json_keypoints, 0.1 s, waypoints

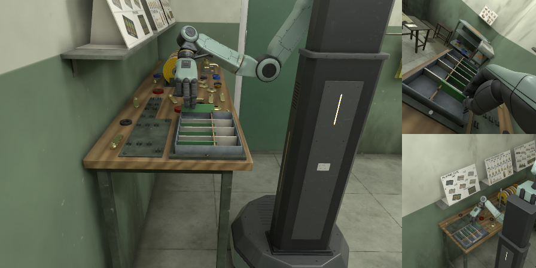R -92 509 79, -7 0 -100, -100 3 7, 0, tips 19 46 148, 31 63 150, 8 64 149, -14 52 67. Base. Camera -1053 483 407, 90 -2 -43, -1 -100 2
{"arm": {"points": [-83.5, 508.7, 198.3, -82.0, 508.7, 77.8, -102.0, 509.2, 79.3], "thumb": [19.1, 45.8, 147.8], "index": [30.6, 63.5, 149.6], "middle": [7.6, 63.5, 149.4], "ring": [-13.8, 52.1, 67.0]}, "base": [0.0, 0.0, 0.000]}

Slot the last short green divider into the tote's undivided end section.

{"arm": {"points": [-86.6, 507.1, 197.3, -85.1, 507.4, 76.9, -105.1, 507.6, 78.3], "thumb": [21.2, 63.5, 141.5], "index": [28.8, 55.6, 146.5], "middle": [7.4, 56.0, 145.4], "ring": [-13.8, 52.1, 66.9]}}
